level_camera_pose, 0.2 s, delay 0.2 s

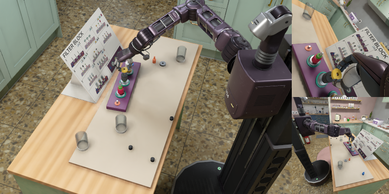R -66 1034 1131, -1 99 10, -98 0 -18, 27, tips 12 18 105, 20 58 106, 5 58 105, -8 34 52, -18 33 46. Base. Camera 1168, 3 74 68, 100 -4 0
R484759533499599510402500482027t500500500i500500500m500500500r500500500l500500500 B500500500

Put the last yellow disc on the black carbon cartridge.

R484763533499599510402501482013t501506499i499496499m500497499l500500501
